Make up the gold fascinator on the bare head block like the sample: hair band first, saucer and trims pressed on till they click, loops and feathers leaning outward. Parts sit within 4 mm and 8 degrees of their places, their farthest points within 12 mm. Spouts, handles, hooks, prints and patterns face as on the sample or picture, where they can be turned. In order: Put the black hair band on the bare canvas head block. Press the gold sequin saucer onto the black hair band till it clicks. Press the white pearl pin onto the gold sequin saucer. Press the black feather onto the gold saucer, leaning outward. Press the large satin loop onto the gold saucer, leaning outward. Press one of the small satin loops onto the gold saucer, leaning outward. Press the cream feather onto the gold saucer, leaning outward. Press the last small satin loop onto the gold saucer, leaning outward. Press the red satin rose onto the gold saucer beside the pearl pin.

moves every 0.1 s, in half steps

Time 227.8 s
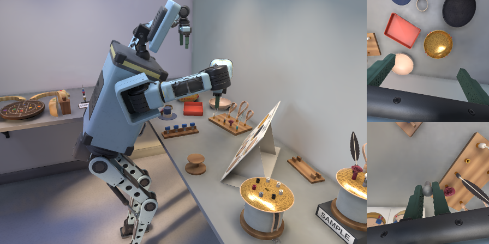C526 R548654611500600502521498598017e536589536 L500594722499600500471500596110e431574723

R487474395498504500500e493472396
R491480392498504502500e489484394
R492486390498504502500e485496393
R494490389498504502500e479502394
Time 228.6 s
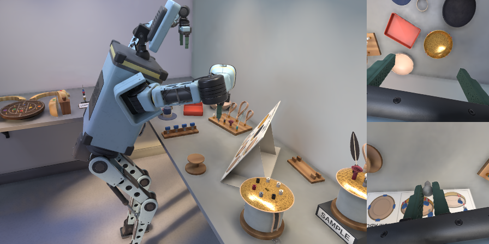C526 R546649563499600501527499596017e527587491 L500594722500600500471500596110e431574723

R503494394
R505492394500502500500
R507492394500504500500
R510492395498504500500e438522429
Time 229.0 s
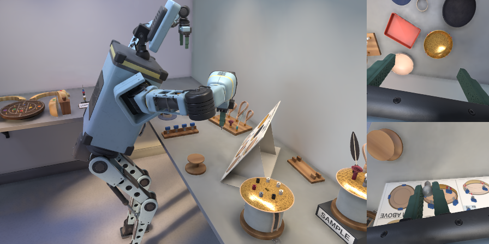C526 R547647540499600501530499595017e515593472 L500594722500600500471500596110e431574723

R511490395498504500500
R514488397
R516488396500504500500
R518488396
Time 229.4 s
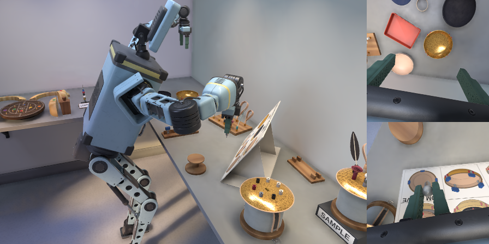C526 R550645519499600501532499595017e501599459 L500594722499600500471500596110e431574723

R520486396498504500500
R522486395498504500500
R524484397498504498500
R526484397498504498500
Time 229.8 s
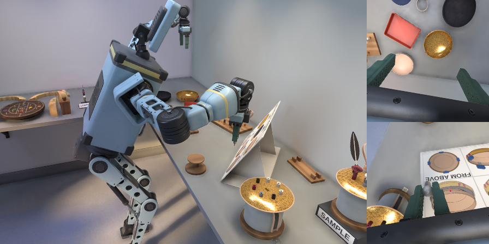C526 R555641493500600500535500594017e492605453 L500594722500600500471500596110e431574723

R526484397
R528484396500504500500
R530484398
R530484398498504498500
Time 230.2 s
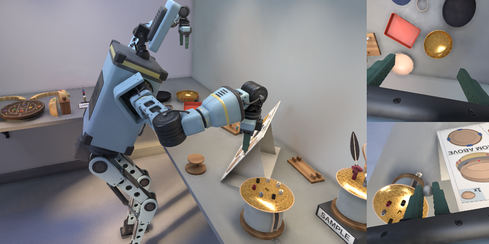C526 R560638470499600501538500593017e489606452 L500594722500600500471500596110e431574723

R528484398498504498500
R528488396498504498500
R528492394
R523500393498502500500
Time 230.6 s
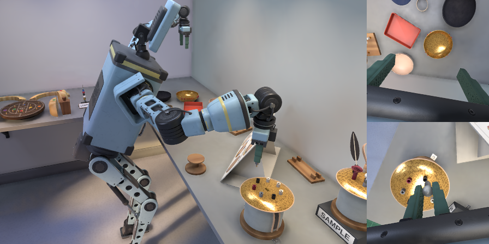C526 R565636447499600500540500592017e491605453 L500594722500600500471500596110e431574723

R520506398498504498500
R510518411
R501530431
R493534459
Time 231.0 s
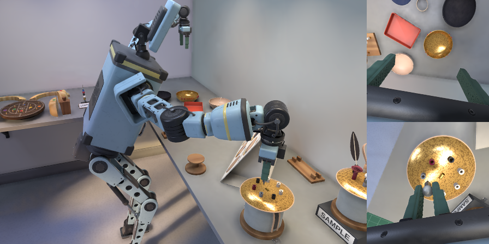C526 R566641430500600500541501591017e495604455 L500594722500600500471500596110e431574723

R491530483500500500500
R493518497
hold
hold
hold
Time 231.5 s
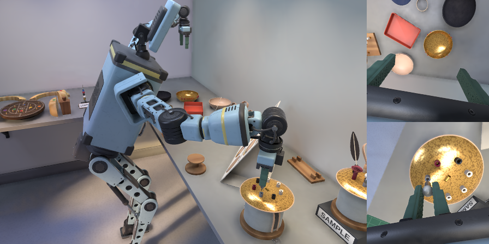C526 R565644429500600500541500591017e493605454 L500594722499600500471500596110e431574723

hold
R500508500
R500514500
R500516498
R500514500
